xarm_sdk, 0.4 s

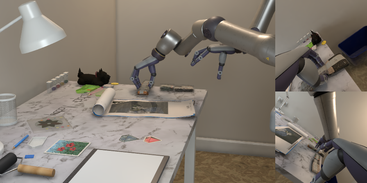R 530 18 851, 37 25 -90, 74 50 44, 106, tips 16 -12 136, 28 115 137, 5 116 138, -18 116 134. L 773 154 760, 0 0 -100, -84 -54 0, 30, tips 17 -28 136, 24 -74 138, 6 -75 137, -14 -73 134. Camera -645 1591 1284, 69 -68 -26, -70 -71 0
right.set_servo_cartesian([529.9, 18.1, 851.1, 153.6, -0.2, 124.0])
right.set_gripper_position(850)
right.move_thumb(16.4, -12.2, 135.7)
right.move_index(28.4, 114.8, 137.3)
right.move_middle(5.5, 115.8, 137.8)
right.move_ring(-17.6, 115.8, 133.9)
left.set_servo_cartesian([773.2, 153.8, 759.7, -179.9, -0.2, -57.3])
left.set_gripper_position(238)
left.move_thumb(17.4, -28.3, 136.2)
left.move_index(24.5, -73.5, 137.6)
left.move_middle(5.5, -75.2, 137.3)
left.move_ring(-13.7, -73.1, 134.4)

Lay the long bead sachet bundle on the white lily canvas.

right.set_servo_cartesian([530.0, 18.1, 851.1, 153.6, -0.2, 124.0])
right.move_thumb(38.3, -36.0, 123.9)
right.move_index(28.4, 114.7, 137.3)
right.move_middle(5.5, 115.7, 137.9)
left.set_servo_cartesian([773.2, 153.8, 758.7, -179.9, -0.2, -57.3])
left.set_gripper_position(107)
left.move_thumb(17.3, -30.8, 135.8)
left.move_index(24.4, -70.6, 137.1)
left.move_middle(5.5, -72.2, 137.3)
left.move_ring(-13.7, -70.1, 133.4)
